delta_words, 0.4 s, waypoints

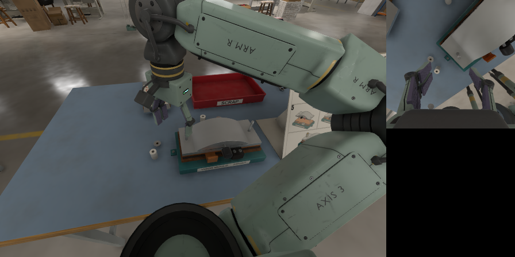R -51 291 279, -1 100 0, 83 1 -56, 82. Base. Head -10 48. Camera 1285, 0 74 67, 100 0 0

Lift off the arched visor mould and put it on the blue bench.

R right 72 up 1 away 15 cw 41 open 21 B500500500
